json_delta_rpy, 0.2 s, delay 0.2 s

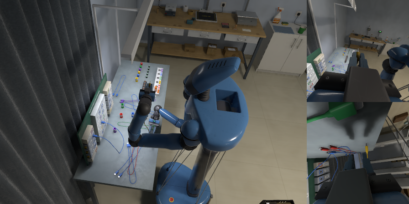R 348 -164 72, 13 83 -55, -99 15 -1, 29. L 369 -40 726, 0 -100 -9, -100 0 0, 11. Base. Camera 240 1045 1686, 6 -70 -71, -99 -14 5

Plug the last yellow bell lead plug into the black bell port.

{"right": {"position": {"x": -0.7, "y": -0.1, "z": -0.2}, "rotation": {"roll": 0.4, "pitch": -0.1, "yaw": -0.4}}, "left": {"position": {"x": -0.2, "y": 0.2, "z": -1.4}, "grip": 0.00}}
